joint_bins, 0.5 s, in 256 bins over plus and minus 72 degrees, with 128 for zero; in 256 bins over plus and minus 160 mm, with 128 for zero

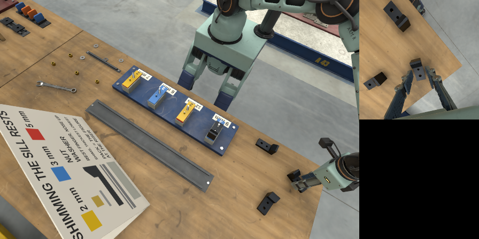R joints -63 58 -14 64 14 60 166, 390 526 33, 0 0 -100, -89 46 0, 41. Torso joints 381. Base. Camera 752 194 689, -43 -20 -88, -55 83 8

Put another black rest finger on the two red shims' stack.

128 129 128 128 128 127 128 77 128 128 128 128
